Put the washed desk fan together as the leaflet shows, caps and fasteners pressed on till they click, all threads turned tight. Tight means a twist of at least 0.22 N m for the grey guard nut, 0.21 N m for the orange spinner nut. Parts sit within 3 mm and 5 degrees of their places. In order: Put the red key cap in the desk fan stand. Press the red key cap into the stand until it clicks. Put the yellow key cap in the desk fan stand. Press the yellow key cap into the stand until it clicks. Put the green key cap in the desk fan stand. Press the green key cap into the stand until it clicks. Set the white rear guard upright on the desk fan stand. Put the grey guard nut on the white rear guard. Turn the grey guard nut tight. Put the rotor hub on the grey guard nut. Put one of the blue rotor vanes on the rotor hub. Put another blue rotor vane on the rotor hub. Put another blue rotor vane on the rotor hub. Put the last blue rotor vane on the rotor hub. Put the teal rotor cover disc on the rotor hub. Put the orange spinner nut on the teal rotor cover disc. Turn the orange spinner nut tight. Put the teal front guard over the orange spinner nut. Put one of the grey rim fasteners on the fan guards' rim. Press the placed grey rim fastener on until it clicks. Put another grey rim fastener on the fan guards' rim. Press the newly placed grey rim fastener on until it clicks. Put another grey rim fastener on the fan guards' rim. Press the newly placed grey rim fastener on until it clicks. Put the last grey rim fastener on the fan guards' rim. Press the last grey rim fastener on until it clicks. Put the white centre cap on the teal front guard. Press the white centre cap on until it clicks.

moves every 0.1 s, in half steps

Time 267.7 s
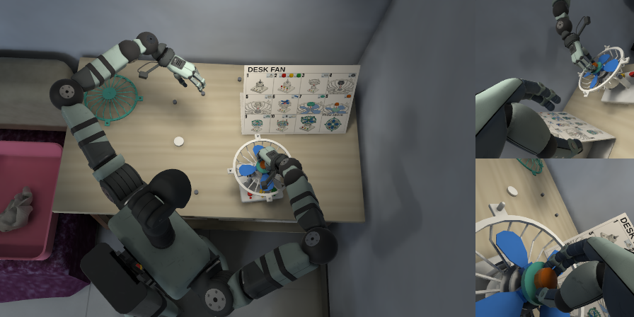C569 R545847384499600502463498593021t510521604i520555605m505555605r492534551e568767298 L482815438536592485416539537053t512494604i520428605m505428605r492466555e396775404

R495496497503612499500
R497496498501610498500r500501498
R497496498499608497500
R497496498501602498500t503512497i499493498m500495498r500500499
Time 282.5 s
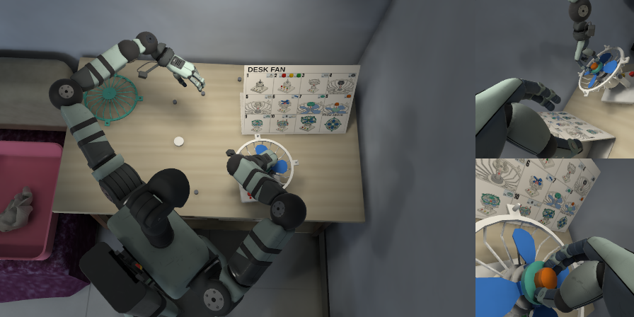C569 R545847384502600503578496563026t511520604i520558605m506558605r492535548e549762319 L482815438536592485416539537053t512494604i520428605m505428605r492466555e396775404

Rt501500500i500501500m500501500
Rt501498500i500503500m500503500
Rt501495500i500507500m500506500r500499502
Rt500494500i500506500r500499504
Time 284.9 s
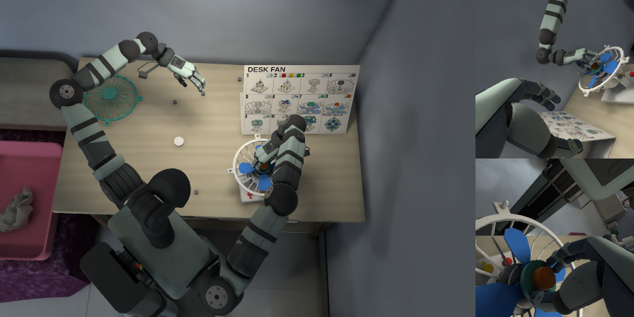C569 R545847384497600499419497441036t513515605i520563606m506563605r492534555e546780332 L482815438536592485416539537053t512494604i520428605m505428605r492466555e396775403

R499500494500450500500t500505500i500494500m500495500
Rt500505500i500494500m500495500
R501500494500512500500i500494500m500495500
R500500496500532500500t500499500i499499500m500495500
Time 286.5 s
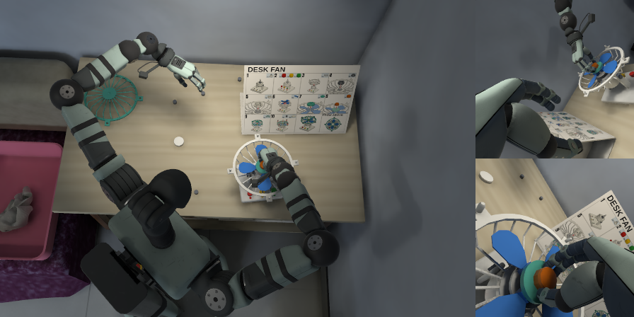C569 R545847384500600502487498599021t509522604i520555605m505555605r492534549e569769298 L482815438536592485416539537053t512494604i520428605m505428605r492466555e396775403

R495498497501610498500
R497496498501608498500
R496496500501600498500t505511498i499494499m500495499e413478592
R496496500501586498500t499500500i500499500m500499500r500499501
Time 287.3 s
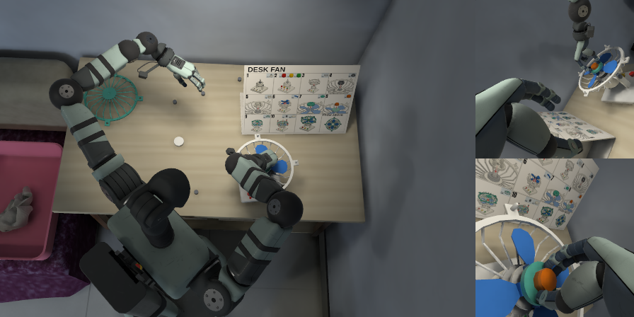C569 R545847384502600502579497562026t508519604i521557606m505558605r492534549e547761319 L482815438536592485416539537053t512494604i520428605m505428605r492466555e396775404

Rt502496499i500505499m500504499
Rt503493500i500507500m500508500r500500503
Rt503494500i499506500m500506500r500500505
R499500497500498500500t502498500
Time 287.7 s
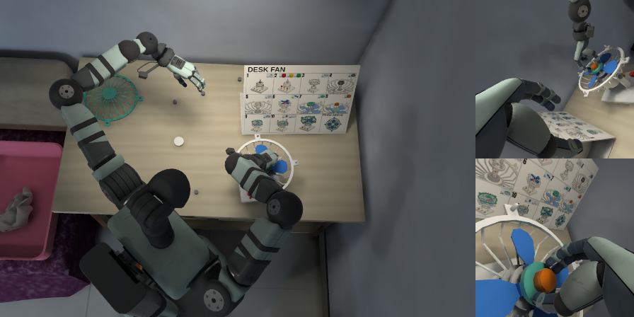C569 R545846384503600502579497562038t511514604i521563606m505564605r492534551e547761320 L482815438536592485416539537053t512494604i520428605m505428605r492466555e396775404

R499500497500482500500r500500504
R499498497500460500500t501501500
R500498496500432500500
R499498494499408502500e588524418
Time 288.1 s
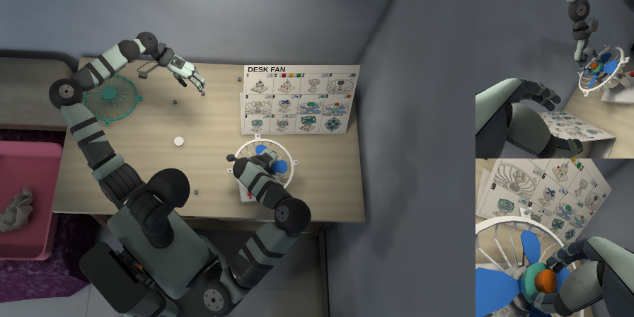C569 R544846384502600502558497581038t512514604i520564606m505565605r492534555e554761313 L482815438536592485416539537053t512494604i520428605m505428605r492466555e396775404

R499500494499396502500
R500500496501392503500
R501498498501392503500
R498498499501392503500
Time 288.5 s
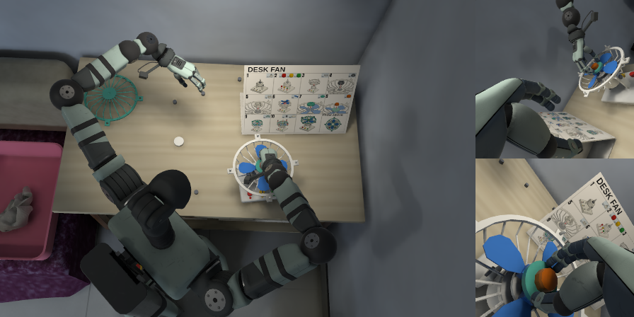C569 R545847383500600502486498599038t512514604i520564606m505565605r492534555e569769298 L482815438536592485416539537053t512494604i520428605m505428605r492466555e396775404

R498498499502390501500
R501498498502390501500
R502500497501392503500
R502500497501394503500
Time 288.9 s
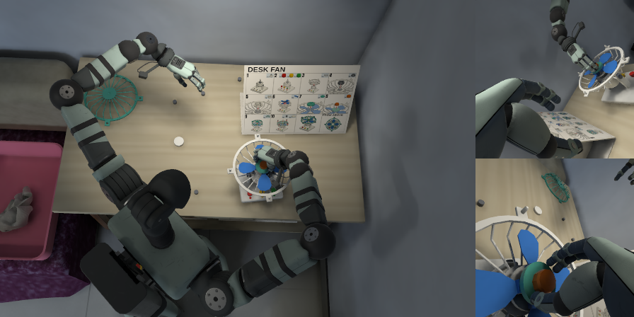C569 R545846384498600502420497559038t512514604i520564606m505565605r492534555e568772304 L482815438536592485416539537053t512494604i520428605m505428605r492466555e396775404

R500500496499394502500
R498498496499392502500
R498498496499392502500
R499498497499394502500
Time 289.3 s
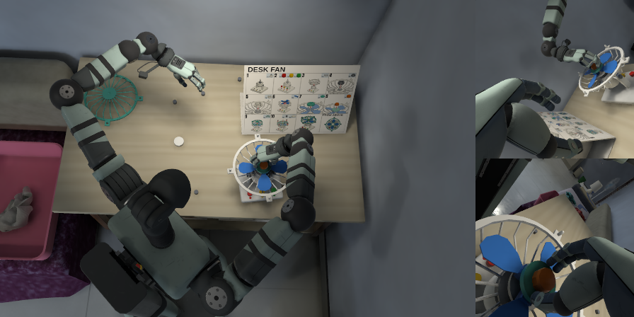C569 R545847384497600500401497485038t512514604i520564606m505565605r492534555e556776323 L482815438536592485416539537053t512494604i520428605m505428605r492466555e396775403

R500498496500406500500
R499498494500424500500
R500498493500452500500
hold
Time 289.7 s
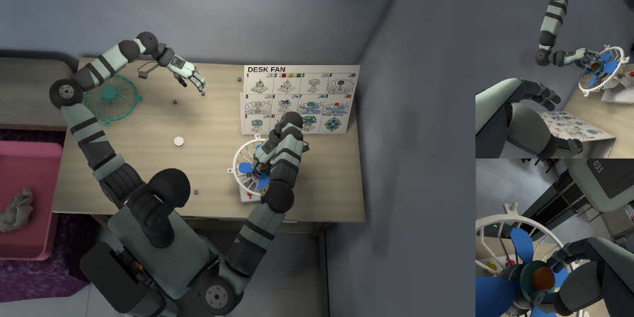C569 R544847384497600498423497436038t512514604i520564606m505565605r492534555e545781333 L482815438536592485416539537053t512494604i520428605m505428605r492466555e396775403

R500500496
hold
hold
hold
R500498496500502500500i500499499m500499500
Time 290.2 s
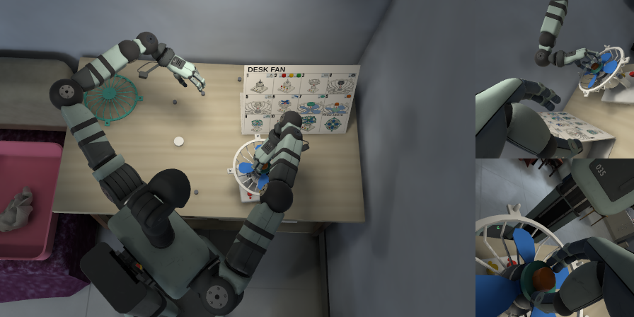C569 R545847384497600498425497434038t512514604i520564606m505565605r492534555e545782334 L482815438536592485416539537053t512494604i520428605m505428605r492466555e396775403

Rt500504500i500495499m500496500
R501500494500502500500i500495500m500495500
R500500496t500504500m500495500
Rt500504500i500496500m500495500
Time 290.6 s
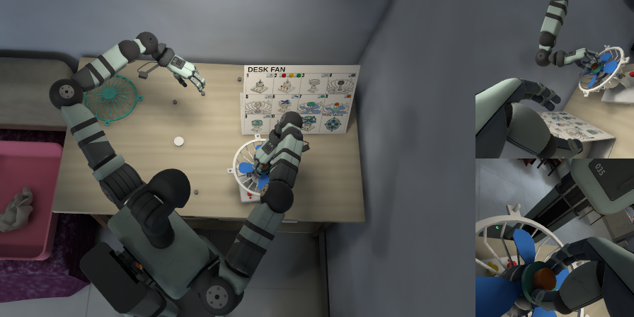C569 R545847383497600498424497435030t512517604i520560605m505560605r492534555e545782333 L482815438536592485416539537053t512494604i520428605m505428605r492466555e396775403

Ri500495500m500495500
Rt500503500i500495500m500495500
Rt500501500i500499500m500499500
Rt501513497i499495498m500495497r500500499
Rt502524492i499490496m500490495r500500497
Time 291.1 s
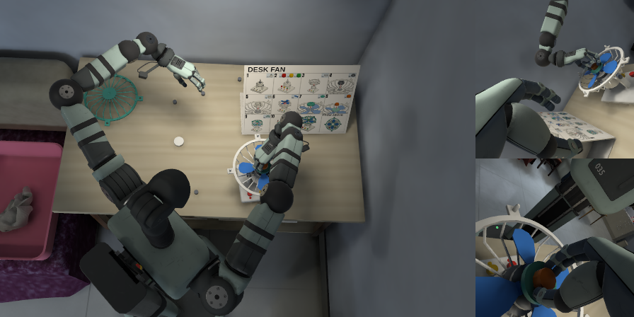C569 R545847383497600498424497435024t513520604i520557605m505557605r492534555e545782333 L482815438536592485416539537053t512494604i520428605m505428605r492466555e396775403

Rt503528489i498486495m499487494
R500498496500504500500t503526490m499487495
R500498496500510500500t503526491i498486496m499486495r500500498
R499496494500528500500r500500498
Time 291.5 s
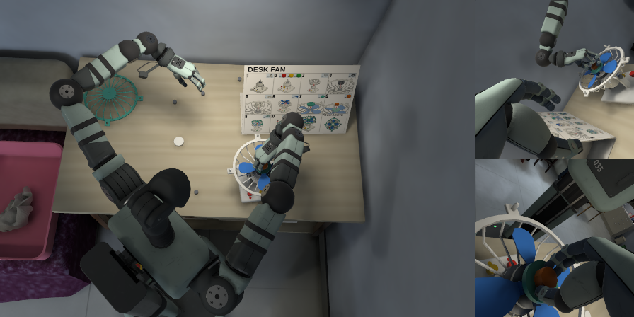C569 R545847384497600498421497439021t512522604i520557605m504556605r492534552e546782333 L482815438536592485416539537053t512494604i520428605m505428605r492466555e396775403

R499498494500548500500m500486494r500500498
R499498494500560500500
R499500494500564500500t505526490r500500498
R499500494500566500500
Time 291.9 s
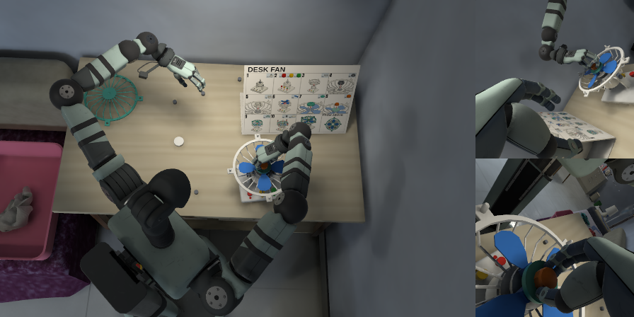C569 R545847383497600499402497478021t510522604i520556605m505556605r492534549e553777325 L482815438536592485416539537053t512494604i520428605m505428605r492466555e396775403

R499500494500566500500t506525491m500487495r500501498
R498498496500566500500t507527490m500487494
R498498496502566501500r500501499e546496444
R498498496502564501500r500501499
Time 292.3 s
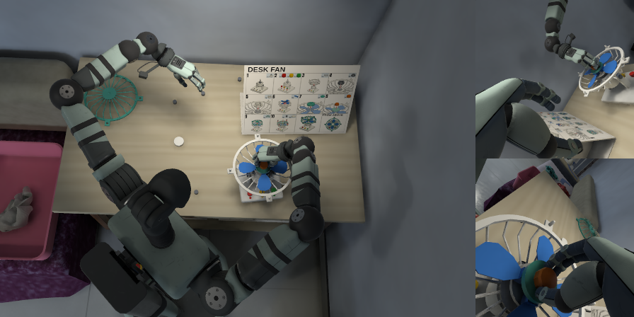C569 R545847383497600501404497526021t510522604i520556605m505556605r492535548e563773314 L482815438536592485416539537053t512494604i520428605m505428605r492466555e396775403

R496498495500564500500
R496498495500566500500e533504450
R496498495502566501500
R498498496502564501500
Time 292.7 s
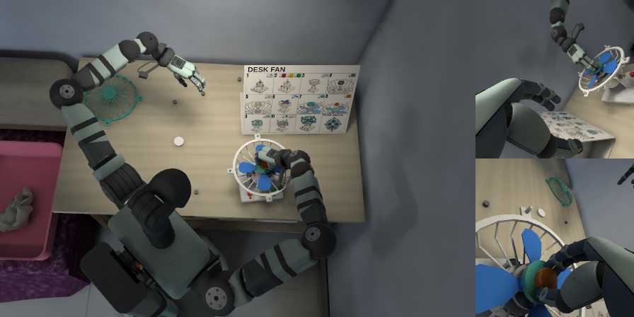C569 R545847383498600502423497563021t510522604i520555605m505556605r492536547e570773302 L482815438536592485416539537053t512494604i520428605m505428605r492466555e396775404

R497498498500564500500t509527490m499486494r500501500
R497498498500566500500
R497498498502566501500
R497498498502566501500
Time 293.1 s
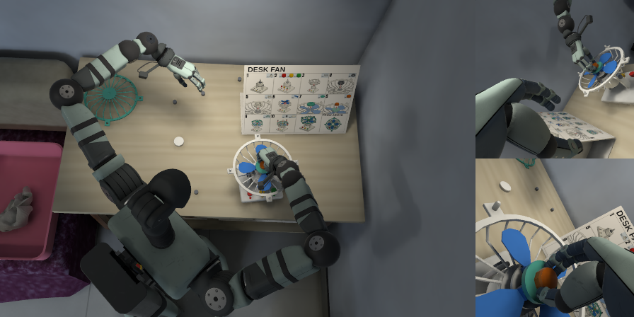C569 R545847383499600503466497594021t510522604i520555605m505556605r492537547e571771297 L482815438536592485416539537053t512494604i520428605m505428605r492466555e396775404

R497498498503566499500e491490506
R497498498501566498500t510527489i498487495
R498498499500566500500
R498498499500566500500
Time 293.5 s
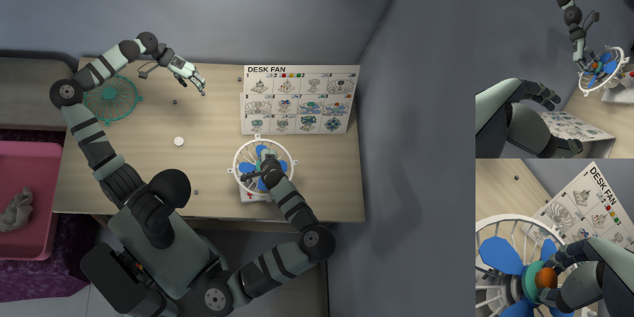C569 R545847383500600502513498599021t508522603i521555605m505556605r492537547e568768300 L482815438536592485416539537053t512494604i520428605m505428605r492466555e396775404

R498498499501566498500t512527490i497487496
R498498499501554498500
R499498497500476500500t514527490
hold
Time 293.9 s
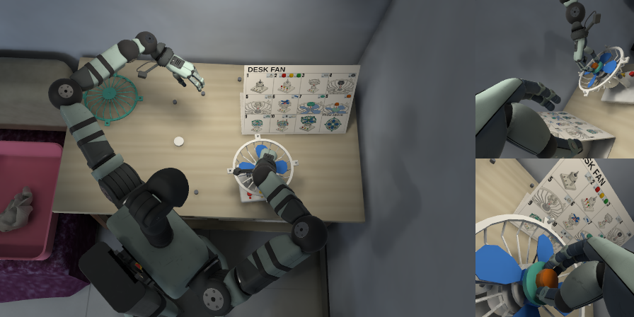C569 R544847384502600501528498596021t510522604i520554605m505557605r492537547e563764305 L481815438536592485416539537053t512494604i520428605m505428605r492466555e396775404

hold
hold
hold
R499500497502512501500
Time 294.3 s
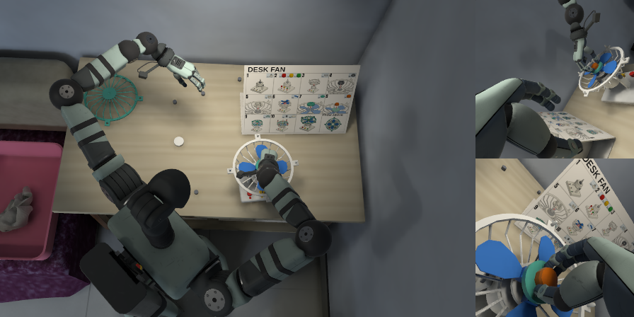C569 R545847383501600502520498598021t514522604i520556605m505556605r492537547e565765303 L482815438536592485416539537053t512494604i520428605m505428605r492466555e396775404

R499500497502522501500
R498500499500526500500
R498500499501524498500
R501500498503516499500
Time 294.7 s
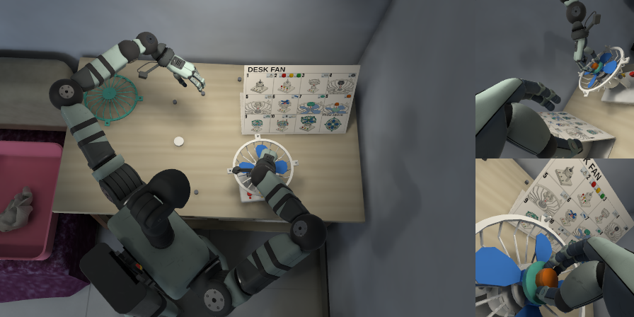C569 R544847383501600502535498594021t511522604i520555605m505557605r492537547e562764306 L482815438536592485416539537053t512494604i520428605m505428605r492466555e396775404

hold
R502500497
hold
R501500498501500498500
R501500498501492498500
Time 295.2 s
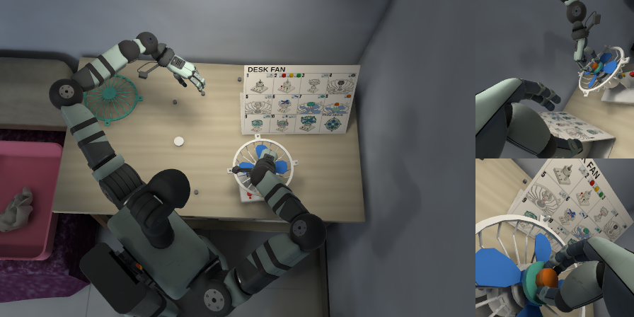C569 R544847383501600502535498594021t511522604i520555605m505557605r492537547e561764306 L482815438536592485416539537053t512494604i520428605m505428605r492466555e396775404

R502500497500480500500e520516487
R502500497502474501500
R499500497502470501500
R499500497503468499500
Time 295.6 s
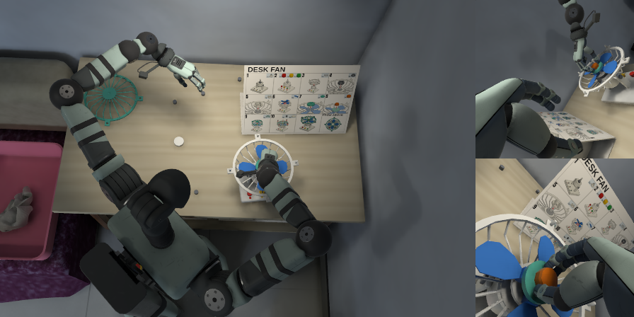C569 R545847383500600502518498598021t515522604i520555605m505556605r492537547e566766302 L482815438536592485416539537053t512494604i520428605m505428605r492466555e396775404

R497500498502468501500
R497500498500468500500t504526489i498486495
R497500498500468500500
R495498497502468501500t500526490m500488494
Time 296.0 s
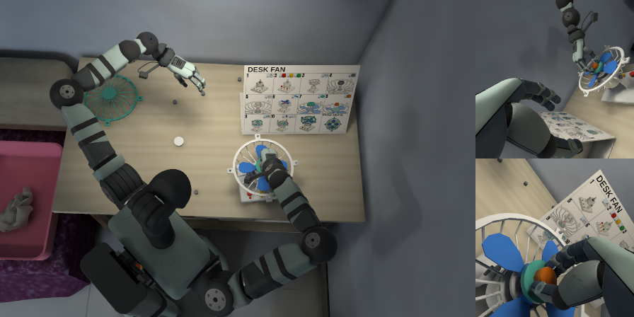C569 R545847383500600502494498600020t520523604i519556605m504554605r492537547e569768299 L482815438536592485416539537053t512494604i520428605m505428605r492466555e396775404

R495498497502468501500
R495498497502466501500t496525490i499485495
R496498495502468501500
R496498495500480500500t493524491
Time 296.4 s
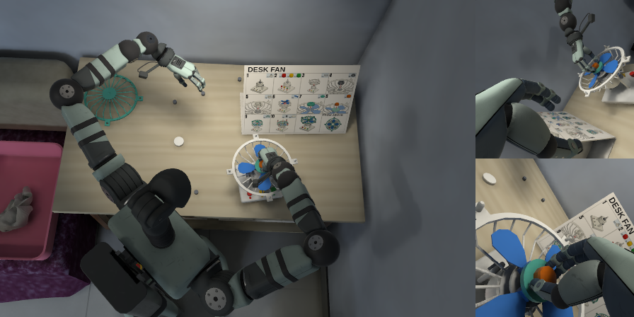C569 R545847384499600502472497596019t523524604i519557605m504554605r492537547e571770297 L482815438536592485416539537053t512494604i520428605m505428605r492466555e396775404

hold
R497498493t490524491
hold
R499498497500500500500t489524491
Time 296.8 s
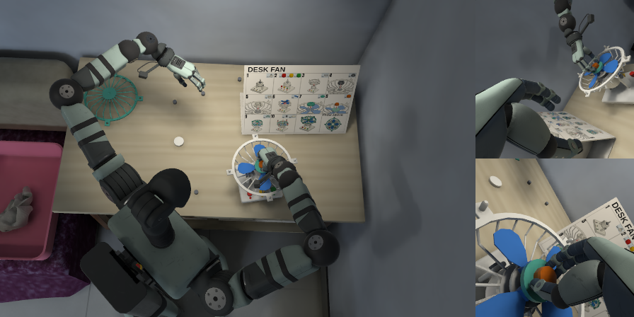C569 R545847384499600502469498595019t522524604i519557605m503554605r492537547e571771297 L482815438536592485416539537053t512494604i520428605m505428605r492466555e395775403

Rt488524490
hold
Rt487524490
Rt491521492i499486496m501490495
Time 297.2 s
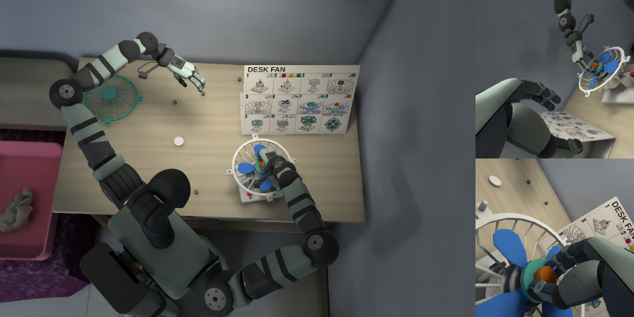C569 R545847384499600502470498595020t521523604i519557605m503554605r492537547e570770297 L482815438536592485416539537053t512494604i520428605m505428605r492466555e396775404

R499498494501508498500t495509498i500494499m501496499
R499498494501520498500t503501500i500501500m500501500
R497500493500524500500t503500500
R497500493502522501500
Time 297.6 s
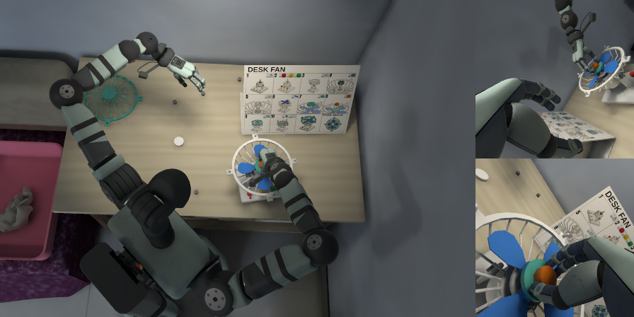C569 R545847383500600502483498599024t520521604i519560605m503557605r492537547e570769298 L482815438536592485416539537053t512494604i520428605m505428605r492466555e396775404

R498500496500514500500t502500500i499500500m500500499
R499498497500506500500t502498500i500501500m500501500
Rt500493500i500505500m500506500r500499502
Rt496491500i501508499m501508499r500499504
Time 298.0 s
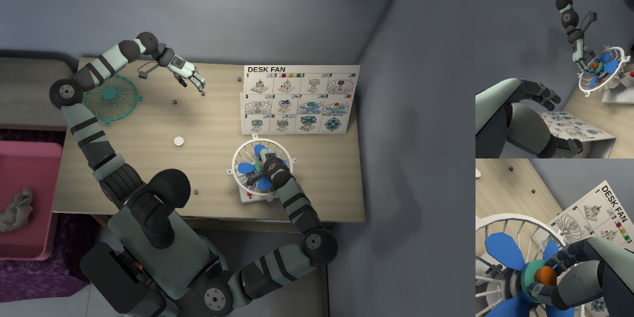C569 R544847383500600502487498599031t521518604i519563606m503560605r492536548e569769298 L482815438536592485416539537053t512494604i520428605m505428605r492466555e396775404

R500498496t492491500i501505500r500499504
Rt493497500i501501500m502503500r500499504
Rt496500500r500499504
R498498499i500498500r500499504
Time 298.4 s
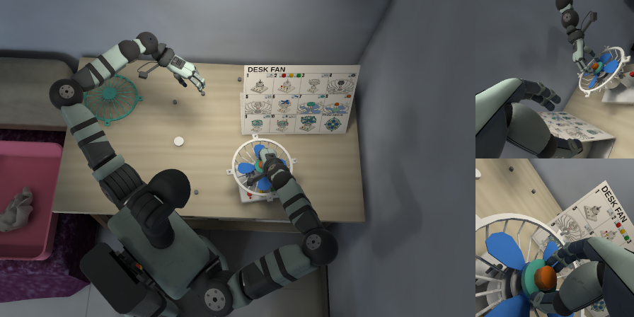C569 R545847383500600502487498599040t513513604i520565605m505565605r492534554e569769298 L482815438536592485416539537053t512494604i520428605m505428605r492466555e396775404

R497496501t499502500i500499500
Rt499505500i500496500m500496500
Ri500495500m500495500
Rt500504500i500495500m500495500
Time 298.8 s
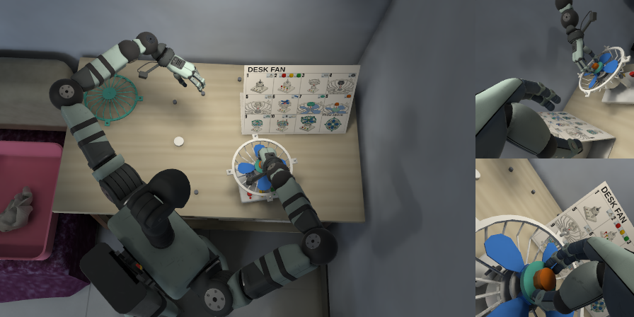C569 R544846384500600502487498599031t513517604i520561605m505561605r492534555e569768298 L482815438536592485416539537053t512494604i520428605m505428605r492466555e396775404

Rt500504500i500495500m500495500
Ri500495500m500495500
Rt500503500i500495500m500495500
Ri500498499m500499499
Rt501514496i499494498m500494497r500500498
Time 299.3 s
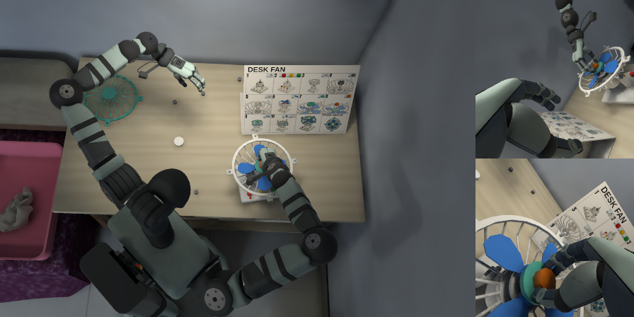C569 R544846384500600502487497599026t513519605i520557605m505558605r492534555e569768298 L482815438536592485416539537053t512494604i520428605m505428605r492466555e396775404

Rt502525492i498489496m499489495
Rt503528490i498486496m499487495r500500497
Rt503527490i498485496m499486495
R501502498t503527490r500500498
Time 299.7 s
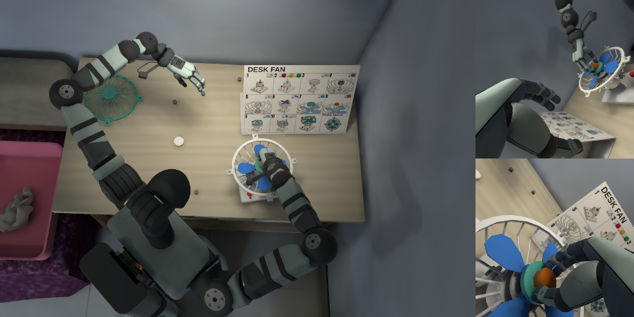C569 R544846384500600502487498599022t512522604i520556605m505557605r492534553e569768298 L482815438536592485416539537053t512494604i520428605m505428605r492466555e396775404

R503504499500492500500r500500498
R504504498500480500500r500500498
R502504497500472500500
R502504497500470500500t502528489r500500498
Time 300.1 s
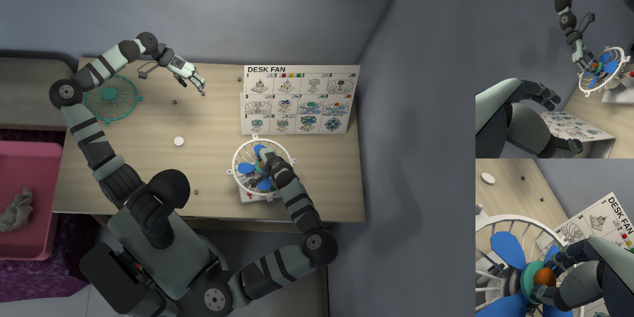C569 R544847384500600502473498596022t515521604i519556605m504556605r492534550e570769298 L482815438536592485416539537053t512494604i520428605m505428605r492466555e396775404

R501504498500466500500
R499502497502462501500
R500502496502460501500t497528489i499485495m501489496r500501498
R499502494499460502500
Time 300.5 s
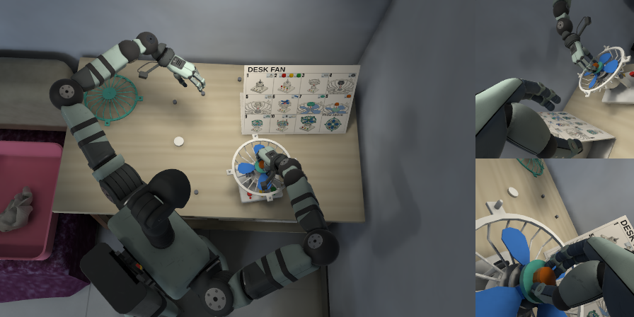C569 R545847384499600503449497586021t518522604i519556605m504555605r492535548e571771298 L482815438536592485416539537053t512494604i520428605m505428605r492466555e396775404

R499502494498460499500t494527489
R499502494500460500500
R500502496500460500500r500501499
R500502496499462502500
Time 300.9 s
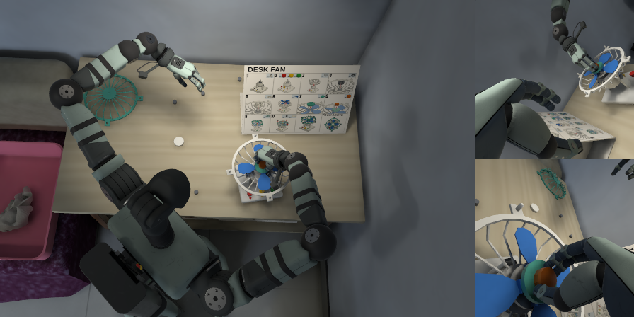C569 R544847384498600502427497568021t514522604i520556605m505556605r492536547e570772301 L482815438536592485416539537053t512494604i520428605m505428605r492466555e396775404

R500502496498464499500
R502502497500464500500
R501500498500468500500
R501500498500472500500
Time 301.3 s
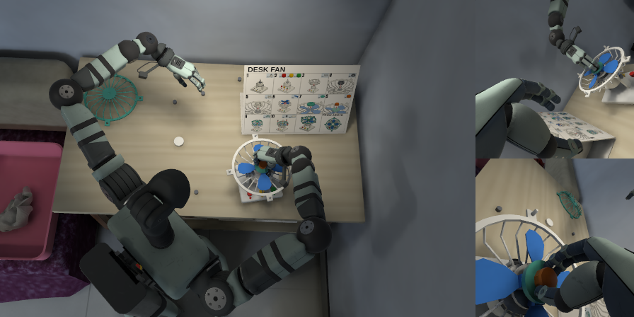C569 R544847384498600501413497549021t512522604i520556605m505556605r492536546e567773306 L482815438536592485416539537053t512494604i520428605m505428605r492466555e396775404

R501500498500480500500
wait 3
Rt500516495i498491498m500492497
Rt500503500i500498500m500498500
Rt500499500i500501500m500501500
